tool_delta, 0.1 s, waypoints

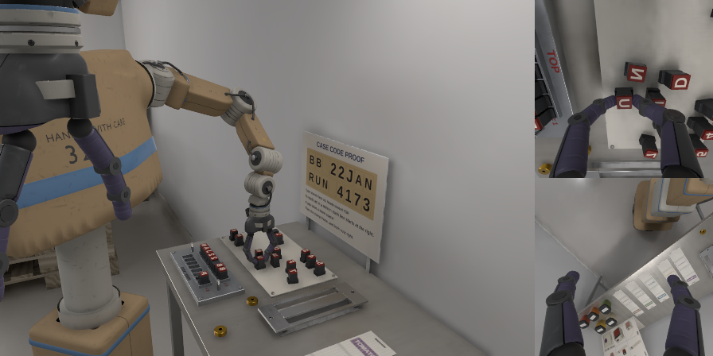R -164 150 304, 0 100 0, 28 0 96, 126, tips 0 -74 146, 0 74 147. L -20 598 1079, 0 100 0, 88 0 48, 17, tips 0 18 145, 0 -16 146. Base. Camera 630, 0 30 95, 100 0 0

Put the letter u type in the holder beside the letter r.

R500500500500500500500i500500500 L500498475500500499485t500488495i500518492 B500500500
